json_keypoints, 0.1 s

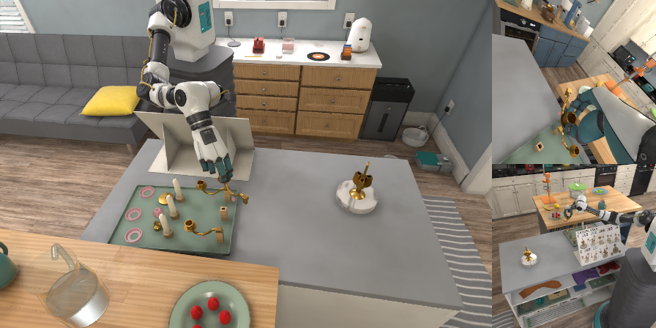R 501 -649 254, 10 -2 -99, 77 -64 9, 18, tips 15 31 124, 25 65 125, 6 64 125, -10 43 56, -22 42 51. Base. Camera 816 -1114 798, -34 65 -68, 90 44 -3
{"arm": {"points": [489.2, -646.7, 373.1, 486.4, -636.6, 252.0, 515.6, -660.8, 255.3], "thumb": [14.6, 31.1, 123.6], "index": [24.6, 64.7, 125.3], "middle": [5.7, 63.7, 124.8], "ring": [-9.8, 42.7, 55.7], "little": [-22.0, 41.7, 51.2]}, "base": [0.0, 0.0, 0.000]}

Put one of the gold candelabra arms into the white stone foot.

{"arm": {"points": [493.5, -640.7, 378.0, 495.8, -635.7, 257.5, 513.5, -651.3, 259.6], "thumb": [17.6, 53.1, 115.6], "index": [22.1, 51.1, 120.5], "middle": [5.6, 53.8, 120.9], "ring": [-9.9, 42.0, 56.2], "little": [-21.5, 41.1, 51.9]}}
